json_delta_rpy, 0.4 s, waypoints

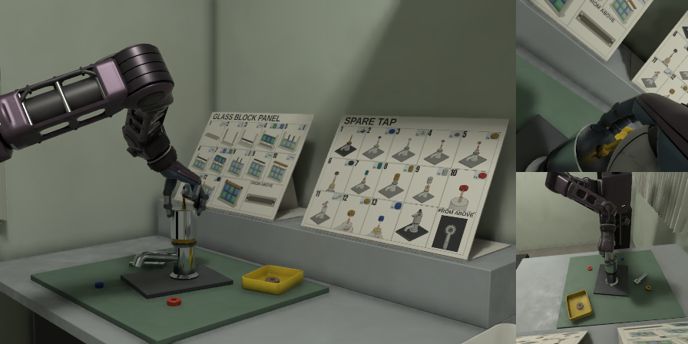R 556 -85 969, 0 0 -100, 98 -19 0, 50, tips 13 8 104, 20 71 106, 5 71 105, -8 36 47, -18 35 43. Camera -186 -1143 1202, 67 74 -11, 74 -67 1

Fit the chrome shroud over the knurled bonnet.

{"arm": {"position": {"x": -0.4, "y": 0.2, "z": -10.4}, "grip": 0.65, "thumb": {"thumb_x": -0.1, "thumb_y": -2.3, "thumb_z": 0.0}, "index": {"index_x": -0.1, "index_y": 2.2, "index_z": 0.1}, "middle": {"middle_x": 0.0, "middle_y": 2.3, "middle_z": 0.1}, "ring": {"ring_x": -0.1, "ring_y": -0.3, "ring_z": 0.2}, "little": {"little_x": 0.3, "little_y": 0.0, "little_z": 0.0}}}
